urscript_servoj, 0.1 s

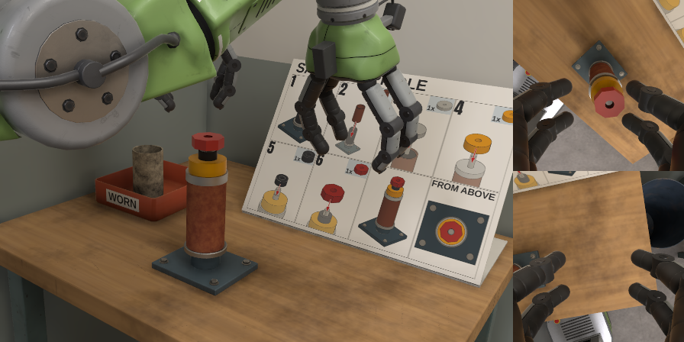R joints 19 -17 94 44 135 128 -136, 539 -357 1094, 29 -9 -95, -31 -95 0, 60, tips 19 -38 147, 18 38 146, -18 38 146, -18 -38 146. L joints -32 42 33 45 66 -156 -133, 579 -112 1110, 6 -2 -100, 61 -79 6, 50, tips 19 33 147, 18 -33 147, -18 -33 147, -18 33 147. Torso joints 792. Camera -69 -513 1268, 86 40 -32, 43 -90 5
servoj([0.3342, -0.3005, 1.6325, 0.7688, 2.3490, 2.2349, -2.3817]) # right
rq_move(133) # right
set_thumb([0.019, -0.038, 0.147]) # right
set_index([0.018, 0.038, 0.146]) # right
set_middle([-0.018, 0.038, 0.146]) # right
set_ring([-0.018, -0.038, 0.146]) # right
servoj([-0.5614, 0.7309, 0.5706, 0.7910, 1.1582, -2.7306, -2.3281]) # left
rq_move(154) # left
set_thumb([0.019, 0.033, 0.147]) # left
set_index([0.018, -0.033, 0.147]) # left
set_middle([-0.018, -0.033, 0.147]) # left
set_ring([-0.018, 0.033, 0.147]) # left
set_torso([0.792])

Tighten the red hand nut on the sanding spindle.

servoj([0.3343, -0.2898, 1.6071, 0.7942, 2.3389, 2.2504, -2.3926]) # right
rq_move(132) # right
servoj([-0.4927, 0.5699, 0.6910, 0.9068, 1.1444, -2.7272, -2.2596]) # left
set_thumb([0.018, 0.034, 0.146]) # left
set_ring([-0.018, 0.033, 0.146]) # left
set_torso([0.790])
